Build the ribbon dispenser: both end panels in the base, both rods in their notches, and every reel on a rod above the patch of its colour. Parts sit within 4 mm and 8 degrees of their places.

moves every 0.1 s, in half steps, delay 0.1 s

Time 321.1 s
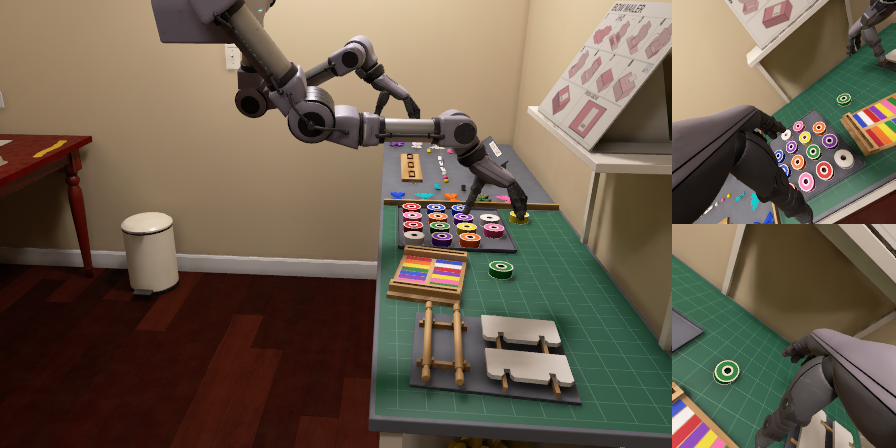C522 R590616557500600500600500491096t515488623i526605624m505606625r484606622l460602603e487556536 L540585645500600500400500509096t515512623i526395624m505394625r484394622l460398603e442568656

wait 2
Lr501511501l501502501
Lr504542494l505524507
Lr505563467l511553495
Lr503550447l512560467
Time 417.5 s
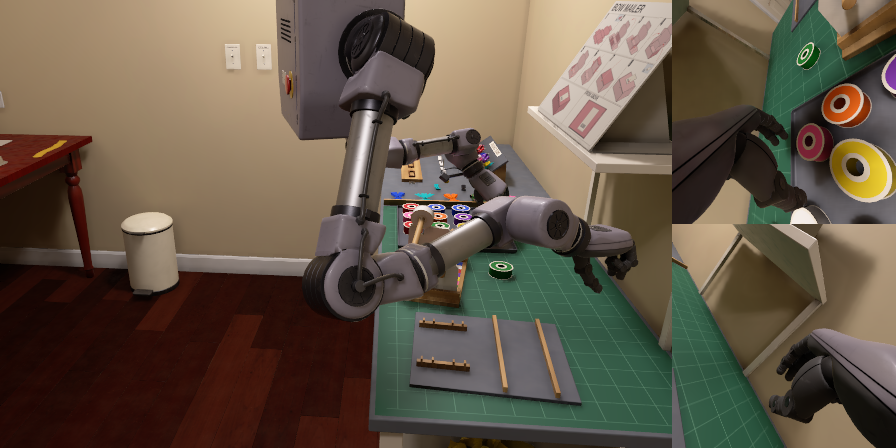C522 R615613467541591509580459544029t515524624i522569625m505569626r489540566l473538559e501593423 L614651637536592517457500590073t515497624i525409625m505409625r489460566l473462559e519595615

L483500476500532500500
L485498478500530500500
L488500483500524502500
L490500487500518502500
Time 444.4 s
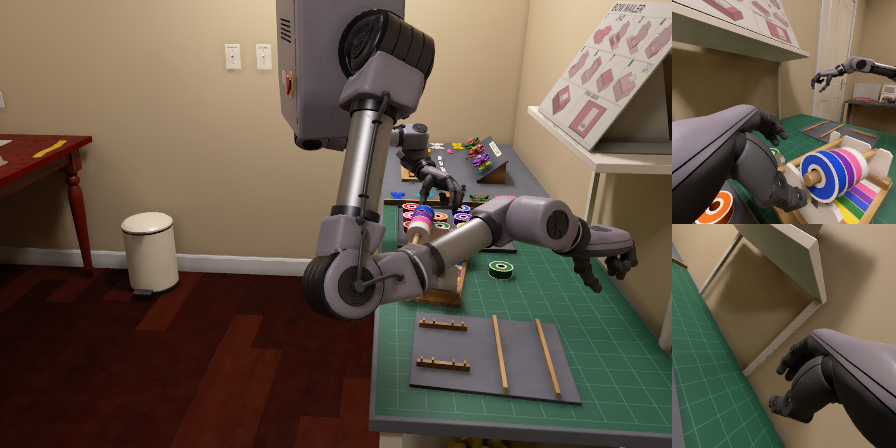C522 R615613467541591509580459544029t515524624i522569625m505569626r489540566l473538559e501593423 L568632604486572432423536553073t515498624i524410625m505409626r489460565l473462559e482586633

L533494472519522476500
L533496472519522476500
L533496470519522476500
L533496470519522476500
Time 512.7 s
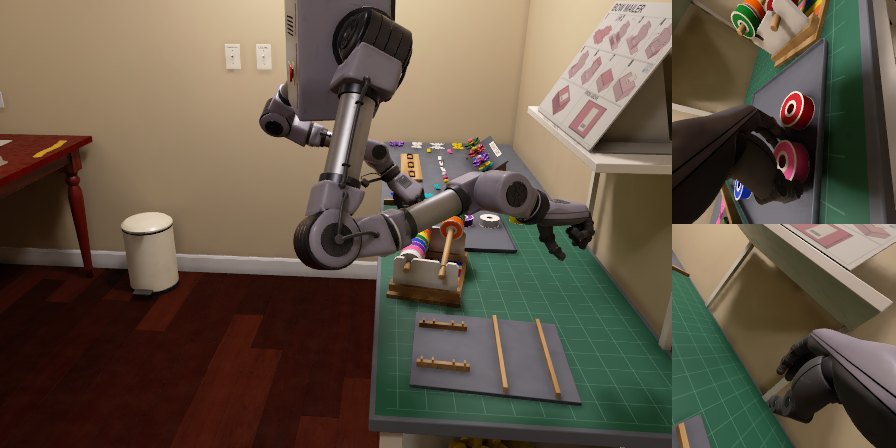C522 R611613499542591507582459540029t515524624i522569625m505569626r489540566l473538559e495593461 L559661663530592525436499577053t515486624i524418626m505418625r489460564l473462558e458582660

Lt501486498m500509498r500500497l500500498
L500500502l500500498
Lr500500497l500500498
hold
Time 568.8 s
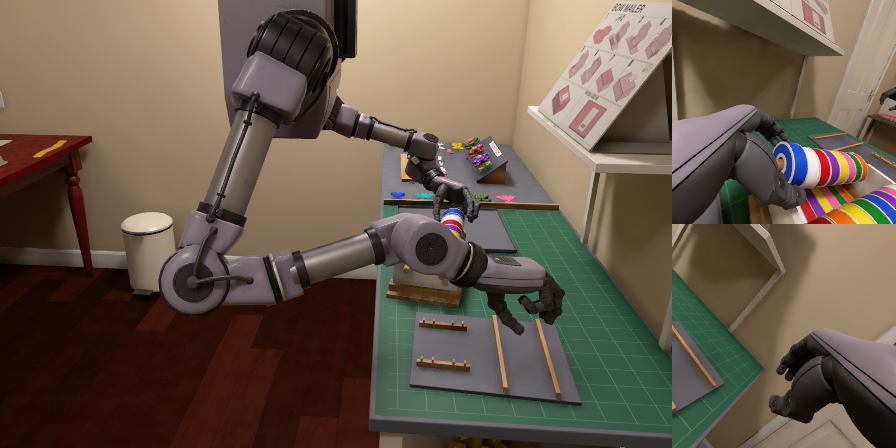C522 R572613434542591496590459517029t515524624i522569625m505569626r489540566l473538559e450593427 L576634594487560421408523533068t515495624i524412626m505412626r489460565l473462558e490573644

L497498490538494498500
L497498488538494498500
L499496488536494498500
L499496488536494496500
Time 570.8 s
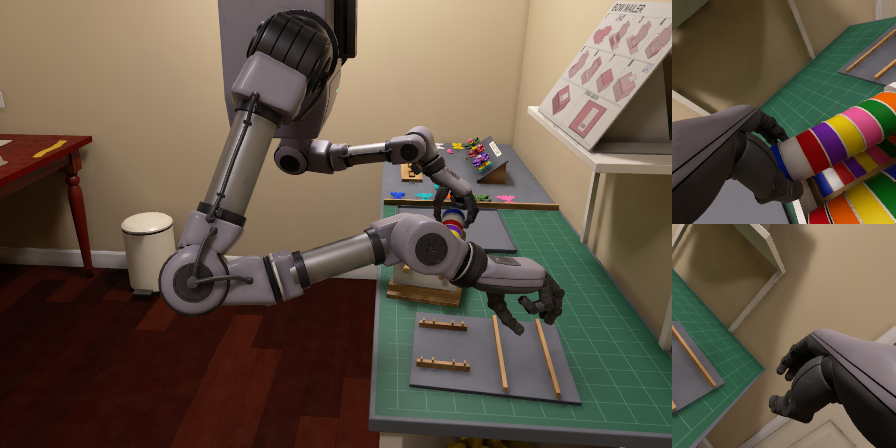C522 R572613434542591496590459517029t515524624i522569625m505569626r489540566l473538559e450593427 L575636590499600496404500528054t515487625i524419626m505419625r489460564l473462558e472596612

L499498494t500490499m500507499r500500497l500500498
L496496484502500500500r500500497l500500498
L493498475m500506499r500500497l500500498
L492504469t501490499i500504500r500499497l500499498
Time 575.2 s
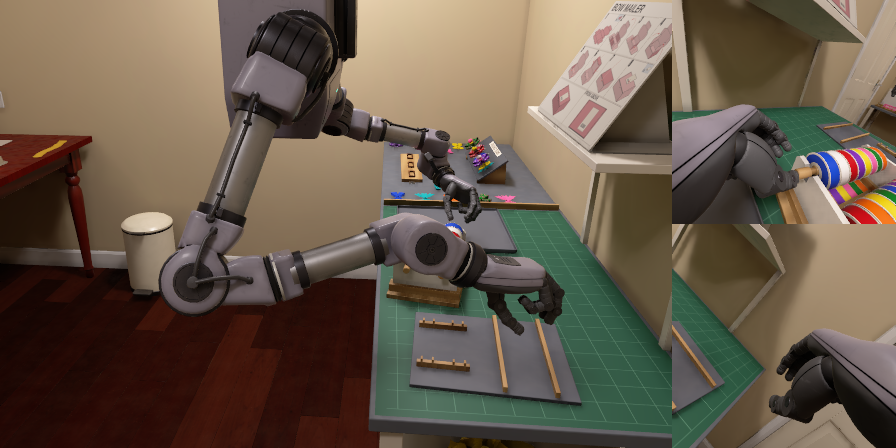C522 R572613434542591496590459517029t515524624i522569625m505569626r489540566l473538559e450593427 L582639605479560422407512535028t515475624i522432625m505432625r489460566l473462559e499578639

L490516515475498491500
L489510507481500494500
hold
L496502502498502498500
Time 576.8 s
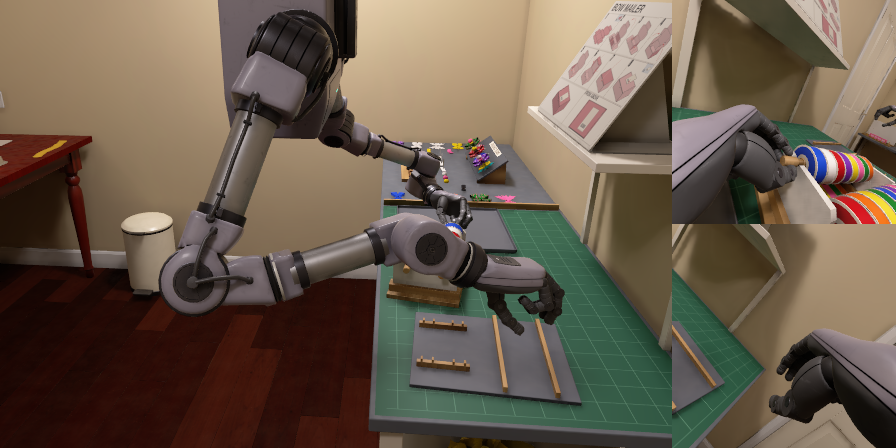C522 R572613434542591496590459517029t515524624i522569625m505569626r489540566l473538559e450593427 L577642600485544412408525529013t515468624i522440626m505440625r489460566l473462560e499584634

L500496500502500500500t500497499i500503499m500502499
L500496502t501488496i499507497m500504497r500500497l500500498
L501498506t501485495i499509497m500506496
L501504508498500500500t501486495i499507498r500500497l500500497
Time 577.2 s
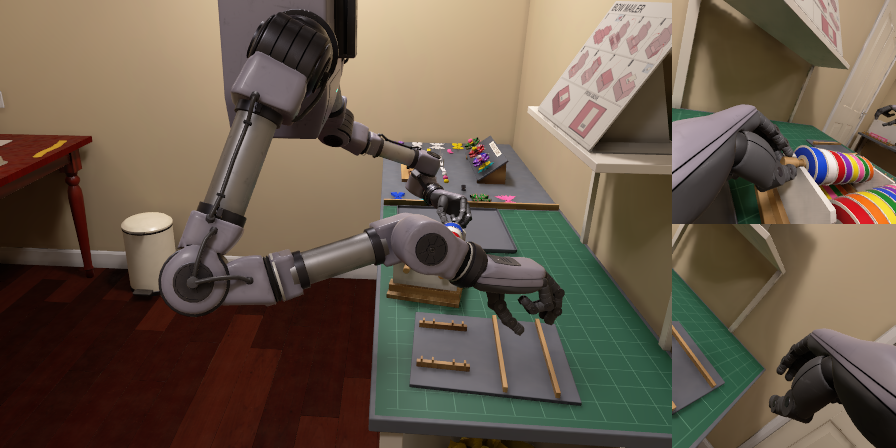C522 R572613434542591496590459517029t515524624i522569625m505569626r489540566l473538559e450593427 L577642600485545412408525529009t515466624i521443625m505443625r489460565l473462559e499584634

L502510504494500501500i499507498m500507497r500500497
L500516502492500503500t502487496r500500497l500500498
L500518500492500503500r500500497l500500498
L500516502494500503500
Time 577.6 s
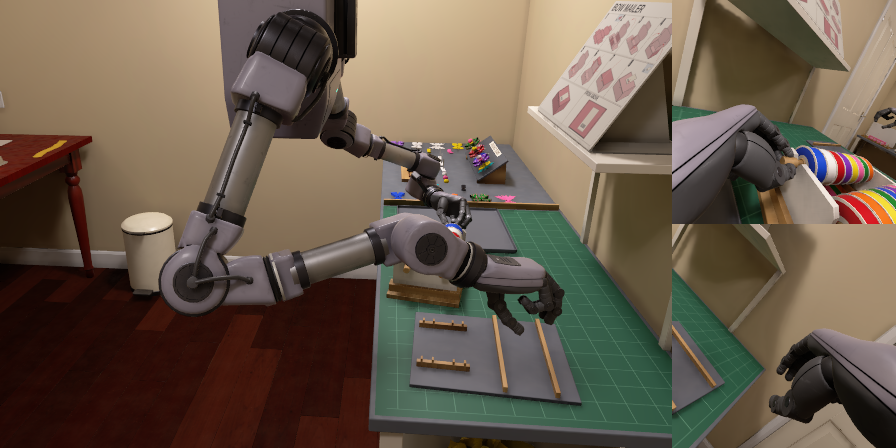C522 R572613434542591496590459517029t515524624i522569625m505569626r489540566l473538559e450593427 L577644601484542411407526528007t515465624i521443625m505443625r489460561l473462556e502585632

L500514500494500501500t502485495r500499497l500500498
L500510500t502483494i499508497m500508496l500499498
Lt502481493i499509497m500509496r500499498l500499498
Li499510496r500499498l500499498
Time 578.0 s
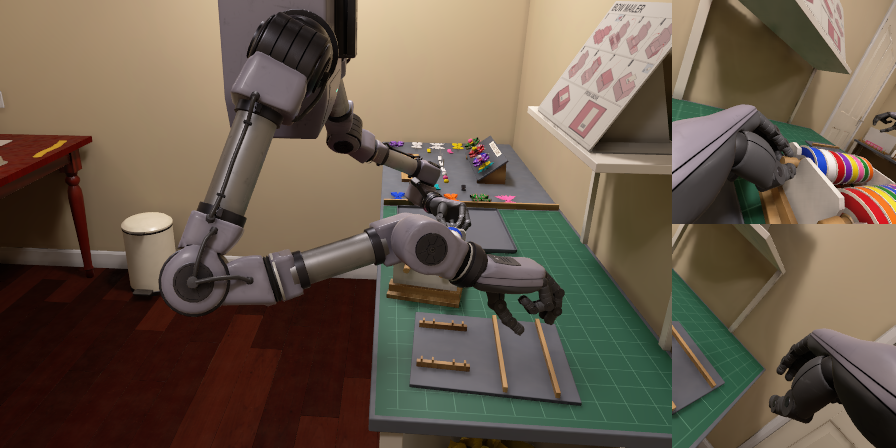C522 R572613434542591496590459517029t515524624i522569625m505569626r489540566l473538559e450593427 L577646601484538409407526527007t515465624i521443625m505443625r488459558l473462554e505587629

Lt502481493
Lt502485495i499508497m500507497
Lt500495499i500502500m500502499r500500501
Lt500501500i500499500m500499500l500500501
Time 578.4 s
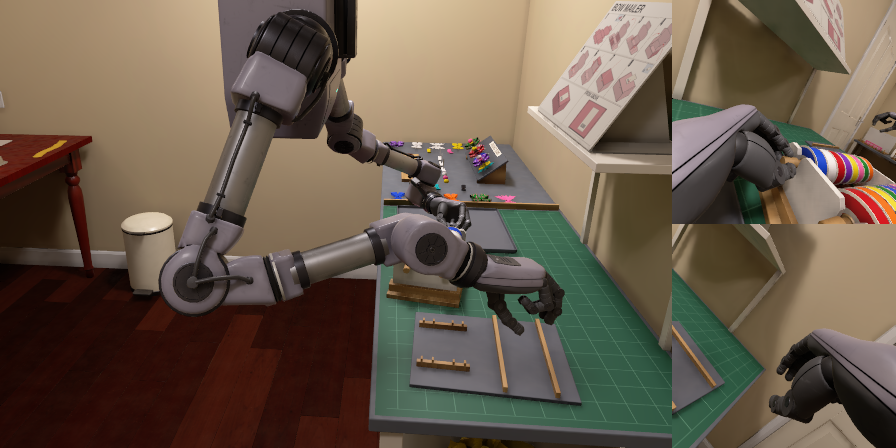C522 R572613434542591496590459517029t515524624i522569625m505569626r489540566l473538559e450593427 L577646601484538409407526527007t515465624i521443625m505443625r488458556l473461552e505587629

hold
Li500499500m500499500
Lt500500499i500499500
Lt500502500i500497500m500497500
Lt500504500i500496500m500496500
hold
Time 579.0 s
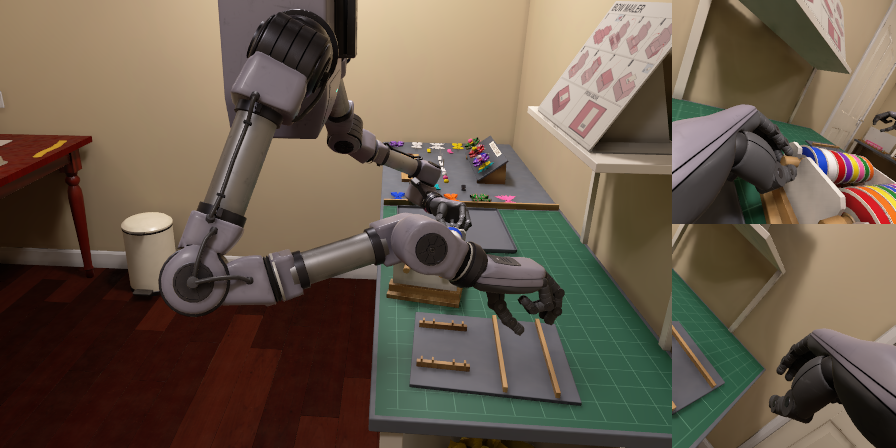C522 R572613434542591496590459517029t515524624i522569625m505569626r489540566l473538559e450593427 L577647601484538409407526527012t516467624i522440626m505441625r488458557l473461553e505587629

Li500497500m500497500r500501503l500501503
L502500504r500501505l500501504
L507500523t500504501i500495500m500495500r500501506l500501505
L513500541502502502500t500501501i500498500m500498500r500501505
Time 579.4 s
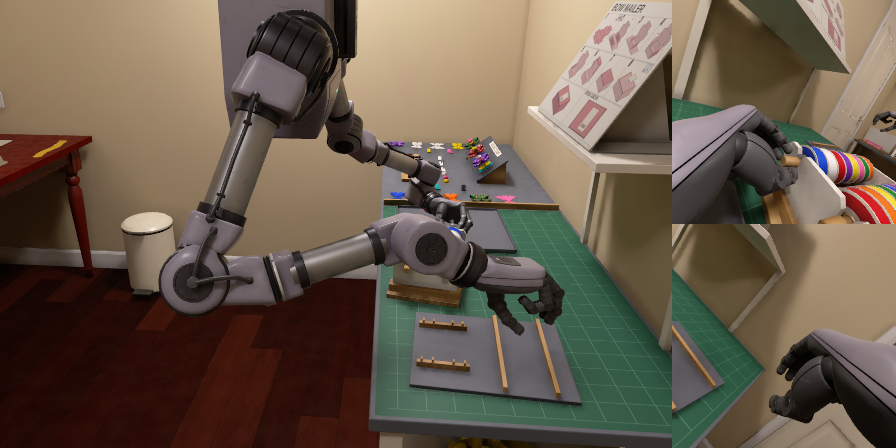C522 R572613434542591496590459517029t515524624i522569625m505569626r489540566l473538559e450593427 L578647601484538409407526527020t516471624i522436625m505436625r488459560l473462555e506587629

L518496536511502505500t499504500i500496500m500496500r500501504l500500502
L522492514523502507500t500506500i501494500m500494500l500500501
L519486492531502508500t500510500i501491500m500490500l500500501
L518478478535502506500t500511500i501489500m500489500
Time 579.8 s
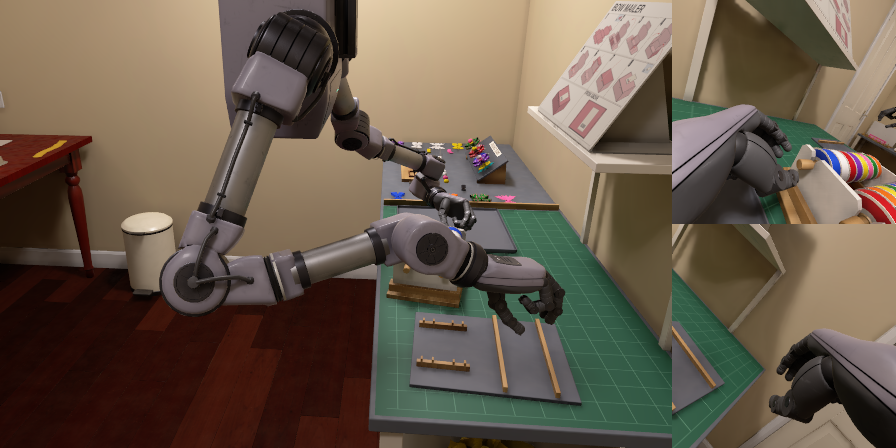C522 R572613434542591496590459517029t515524624i522569625m505569626r489540566l473538559e450593427 L581646608482544412407521530029t515475624i522431626m505431625r489460565l473462559e509585631

L516468468537498504500t500511500i501489500m500489500
L514458460539496504500t500510500i501490500m500490500
L505448455538494502500
L499442456536494498500
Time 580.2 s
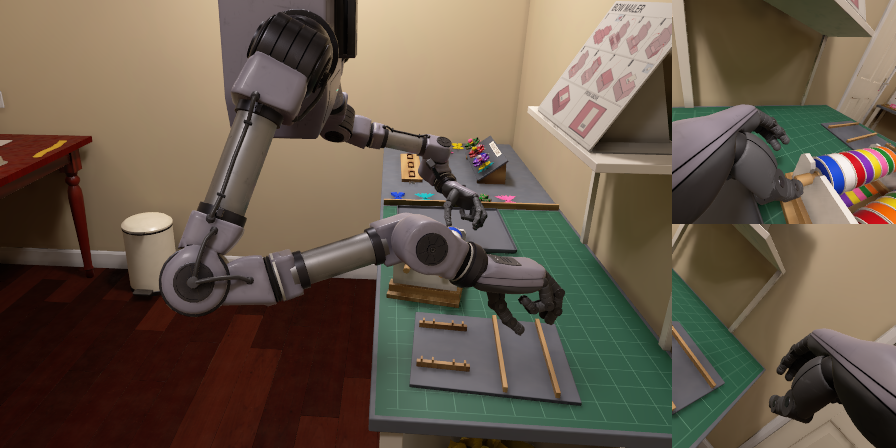C522 R572613434542591496590459517029t515524624i522569625m505569626r489540566l473538559e450593427 L584641602480565427406508533056t515488625i524417626m505417625r489460566l473462559e498580638

L492440463536492496500
L485442474536492496500
L478442480536494494500
L477446489535496492500
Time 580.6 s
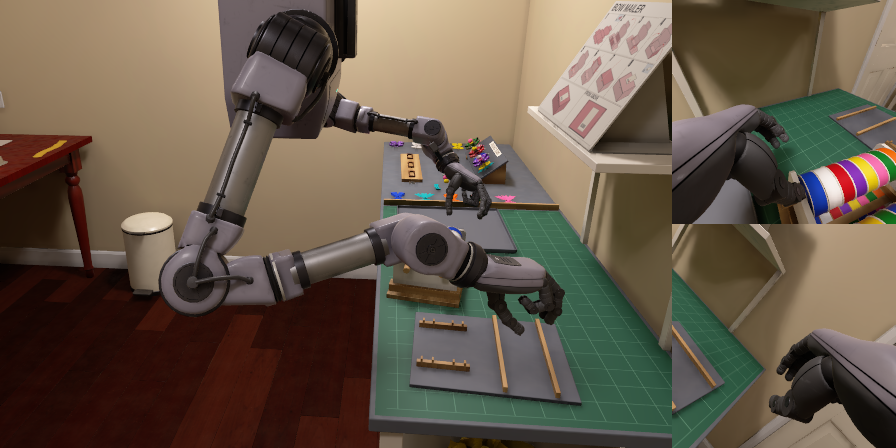C522 R572613434542591496590459517029t515524624i522569625m505569626r489540566l473538559e450593427 L583631596484581443405502530062t515492625i524414626m505414625r489460566l473462559e490571645

L475450493535498492500
L475456495533498492500
L479466494527500493500
L485476494519500494500
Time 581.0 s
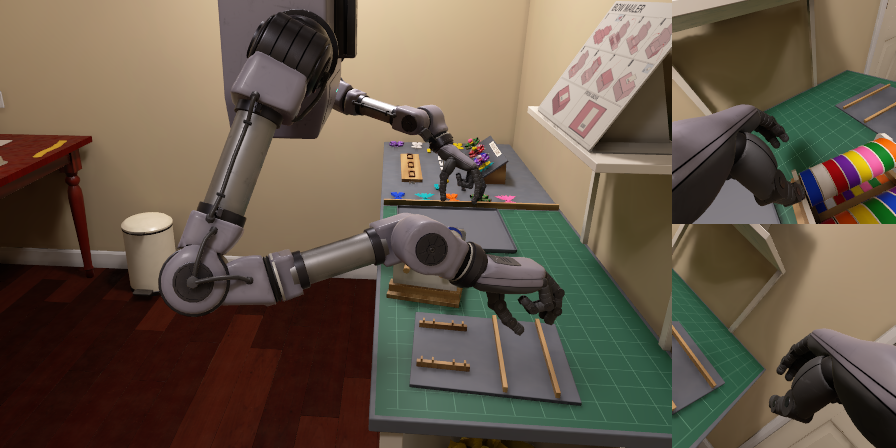C522 R572613434542591496590459517029t515524624i522569625m505569626r489540566l473538559e450593427 L578620595490594468404499528062t515492625i524414626m505414625r489460566l473462559e487558653

L494488497509500495500
hold
L500500502
hold
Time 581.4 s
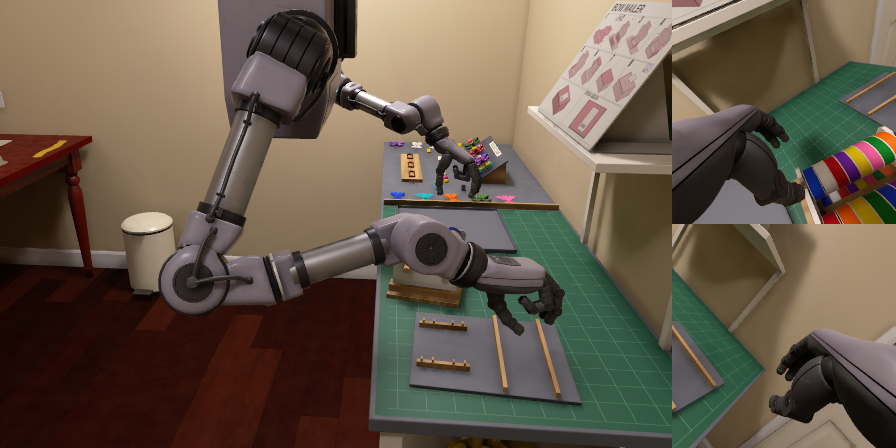C522 R572613434542591496590459517029t515524624i522569625m505569626r489540566l473538559e450593427 L576617594494597477404500528062t515492625i524414626m505414625r489460566l473462559e487553655

hold
L481516488
L459532477
L435550463
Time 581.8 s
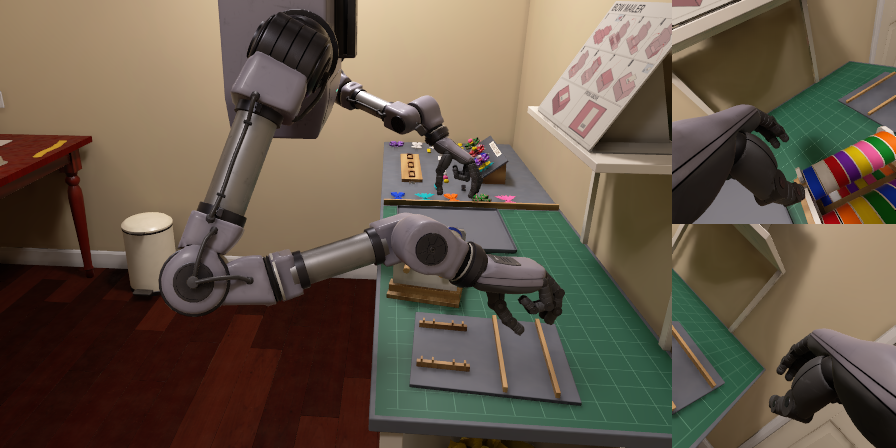C522 R572613434542591496590459517029t515524624i522569625m505569626r489540566l473538559e450593427 L575617594494597477404500528062t515492625i524414626m505414625r489460566l473462559e485555654

L425556458502502502500
L422560455
L426558454
L440552465
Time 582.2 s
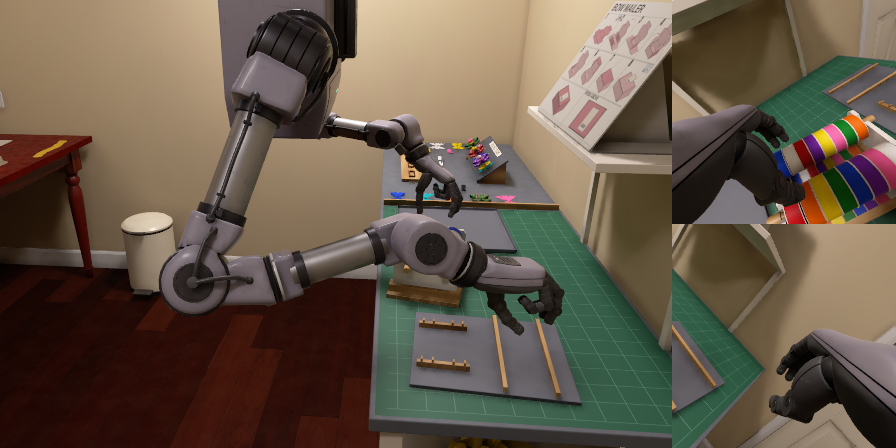C522 R572613434542591496590459517029t515524624i522569625m505569626r489540566l473538559e450593427 L560629586493597477404500528063t515492625i524414626m505414625r489460566l473462559e465577635

L457546473
L476544483
L488544485
L497540488
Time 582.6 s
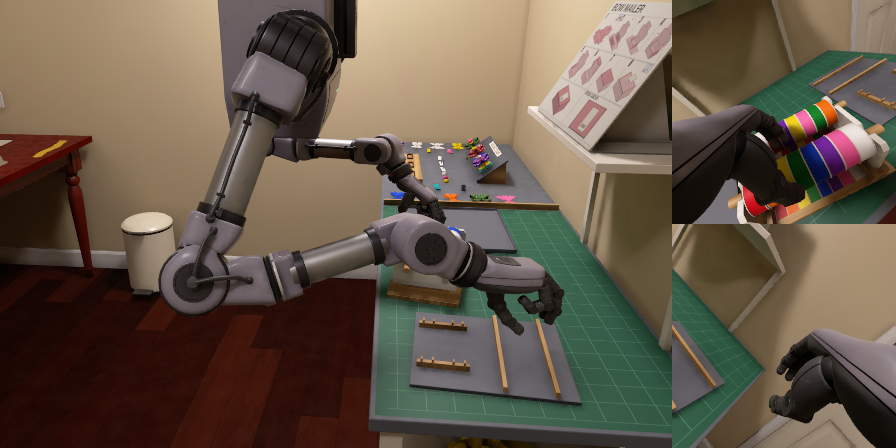C522 R572613434542591496590459517029t515524624i522569625m505569626r489540566l473538559e450593427 L551637580493597477404500528063t515492625i524414626m505414625r489460566l473462559e452586615

L499534492
L500522496
hold
Lm500497500
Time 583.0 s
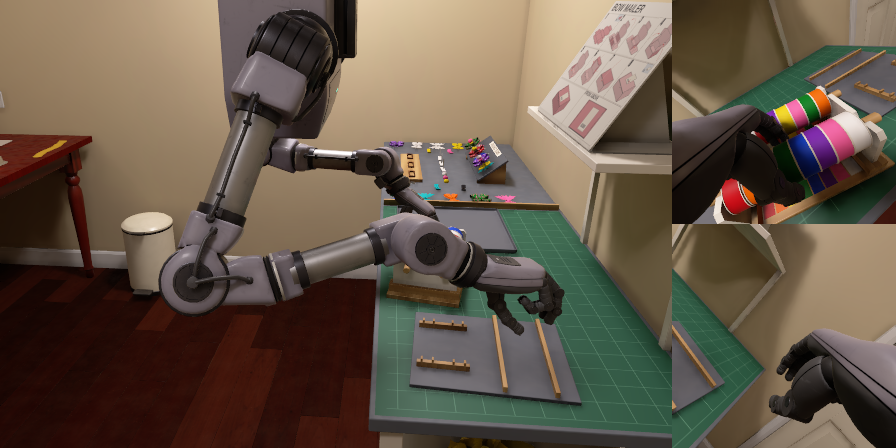C522 R572613434542591496590459517029t515524624i522569625m505569626r489540566l473538559e450593427 L550646578493597477404500528061t515492625i524414626m505416625r489460566l473462559e450589607

Lt500498500i500501500m500501500
Lt500495500i500504500m500505500
Lt500491500i499508500
Lt500491500i499510500m500505500
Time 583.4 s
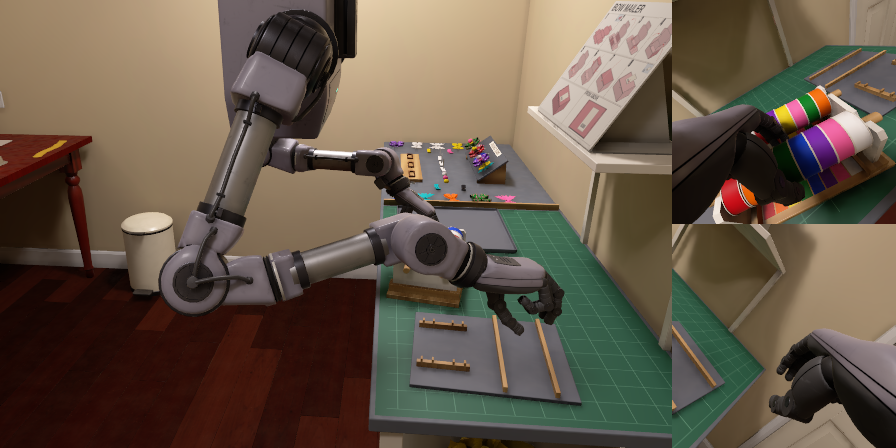C522 R572613434542591496590459517029t515524624i522569625m505569626r489540566l473538559e450593427 L550646578493597478404500529060t515491625i524415626m505417625r489460566l473462559e450590606

Lt500497500i500499500m500502500
Lt500492499i500500499m500504499r500499498l500500498
Lt501486498i500503499m500507498r500500497
Li500505499r500500497l500500497
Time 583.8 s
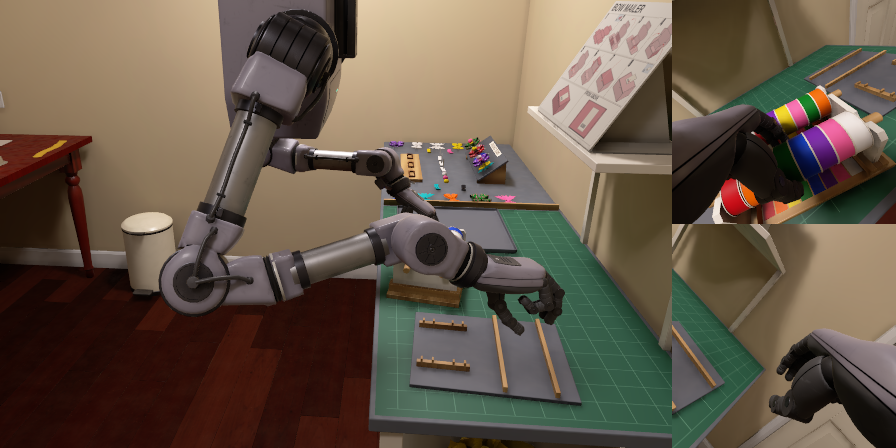C522 R572613434542591496590459517029t515524624i522569625m505569626r489540566l473538559e450593427 L550646578493597477404500529054t515488625i524419626m505420626r489460565l473462559e451590607

Lt501485498i499508500m500510498r500500497
Lr500500497l500500498
Lr500500497l500500498
L500498504r500499497l500500498
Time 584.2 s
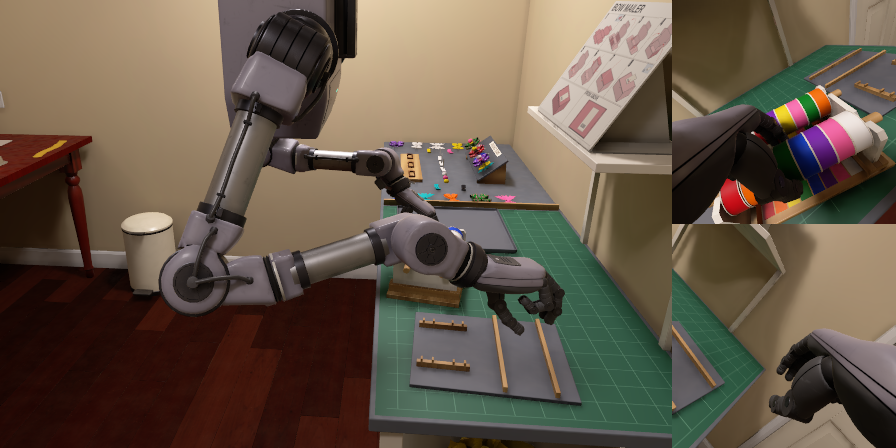C522 R572613434542591496590459517029t515524624i522569625m505569626r489540566l473538559e450593427 L550646578493597477404499529052t515487624i524420625m505420625r489460561l473462556e451590607

L501500506t501489499i500505500m500507499r500500498
Lt500496500i500502500m500502500r500500501l500500501
L500500502t500501500i500499500m500499500
hold
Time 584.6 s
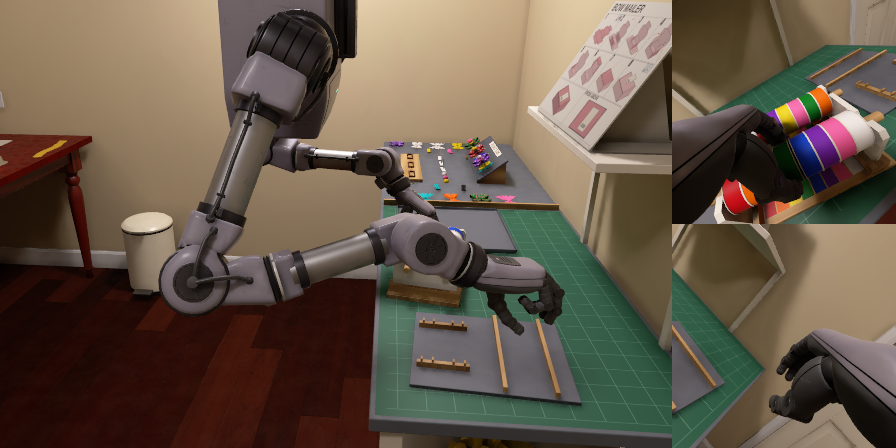C522 R572613434542591496590459517029t515524624i522569625m505569626r489540566l473538559e450593427 L550646578493597477404500528053t515487624i524419626m505420625r488460558l473462554e451589608

Li500499500m500499500
Lt500501500i500499500m500499500
Lt500503500i500497500m500497500
Lt500504500i500497500m500496500
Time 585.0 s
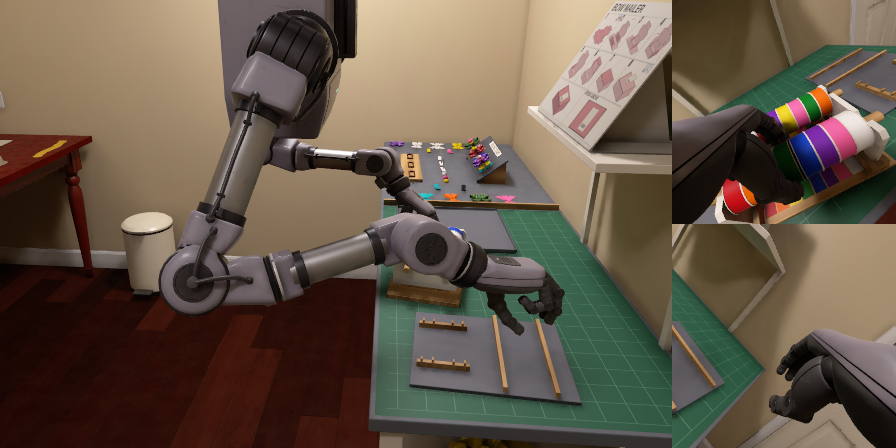C522 R572613434542591496590459517029t515524624i522569625m505569626r489540566l473538559e450593427 L550646579493597477404499528056t515489624i524418626m505418626r489460560l473462555e451589608

Lt500503500m500495500
Lt500501500
L502496500i500499500m500495500
L502480504
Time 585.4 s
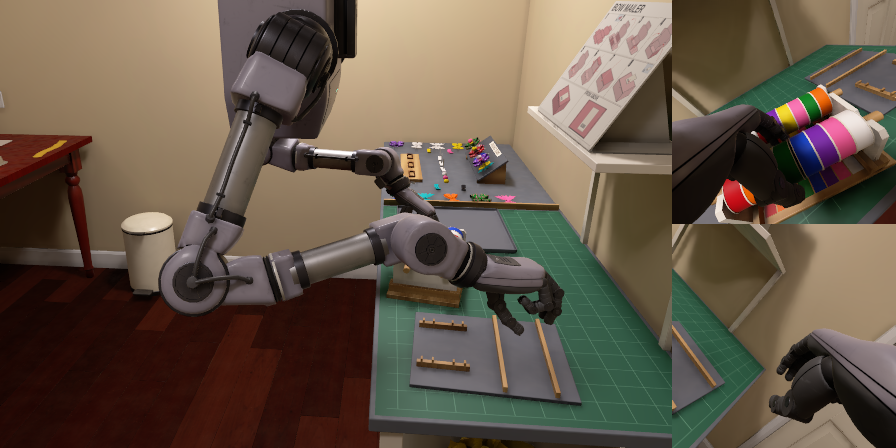C522 R572613434542591496590459517029t515524624i522569625m505569626r489540566l473538559e450593427 L550646579493597477404499528062t515492624i524415626m505416625r489460560l473462555e451589608

L505460511
L509452527
L513454543m500501500r500500503l500500502
L516460554m500502500r500500504l500500503
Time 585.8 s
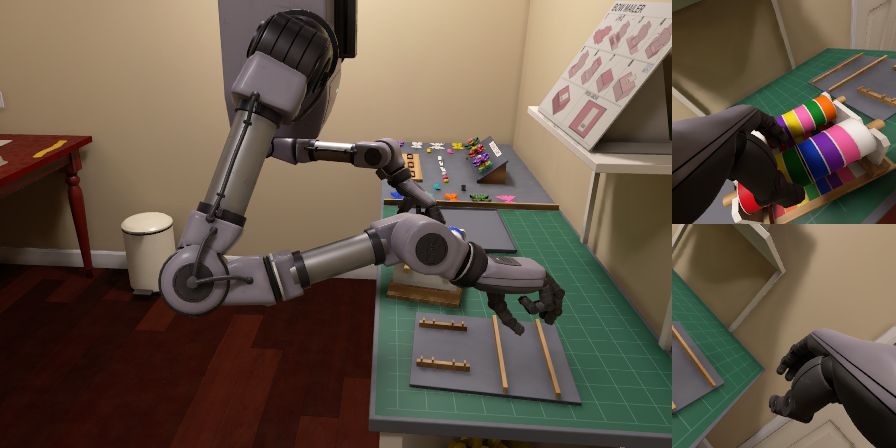C522 R572613433542591496590459517029t515524624i522569625m505569626r489540566l473538559e450593427 L551639581493597477404500528064t515492624i524415626m505412625r489460560l473462555e452584618

L517466562r500500505l500500503
L517476556l500500502
L513484539m500501500
L513488529502496498500l500500501
